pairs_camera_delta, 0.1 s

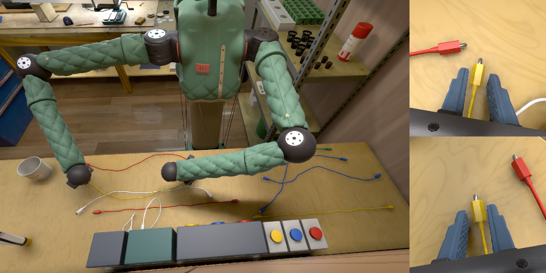R -642 213 959, -52 23 83, 49 -71 50, 25. L -48 198 981, 46 21 86, 55 69 -47, 25. Base. Camera 1909, 2 -57 -82

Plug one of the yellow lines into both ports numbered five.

R: position x=-4 y=+4 z=+10 | L: position x=+4 y=+4 z=+11 | base forward=+0 left=+0 turn_left=+0.0
